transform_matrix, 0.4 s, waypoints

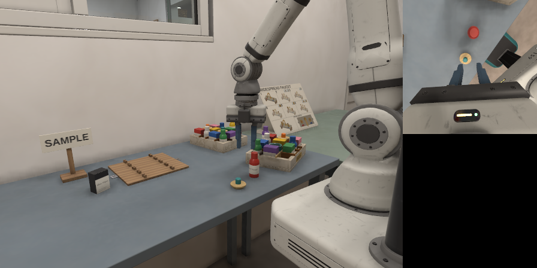R 367 89 135, 0 -1 -100, -77 -64 0, 32. Base. Camera -208 583 368, 83 -49 -25, -51 -86 -3
matrix: 0.642 -0.767 0.000 0.367 -0.767 -0.642 -0.006 0.089 0.005 0.004 -1.000 0.135; gripper: 0.032
base: 0.000 0.000 0.000

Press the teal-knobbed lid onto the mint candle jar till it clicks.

matrix: 0.637 -0.771 0.000 0.368 -0.771 -0.637 0.002 0.117 -0.002 -0.002 -1.000 0.102
base: -0.001 0.000 0.000
